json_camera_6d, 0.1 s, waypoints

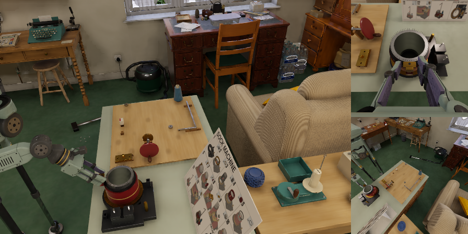R -300 231 1068, 69 53 50, 14 57 -81, 39. Base. Camera 942, -5 -81 -59
{"arm": {"position": [-0.300, 0.231, 1.068], "rotation": [0.709, -0.628, -0.320, 0.145, 0.574, -0.806], "gripper": 0.039}, "base": [0.000, 0.000, 0.000]}

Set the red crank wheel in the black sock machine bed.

{"arm": {"position": [-0.301, 0.207, 1.051], "rotation": [0.712, -0.626, -0.319, 0.145, 0.575, -0.805], "gripper": 0.039}, "base": [0.000, 0.000, 0.000]}
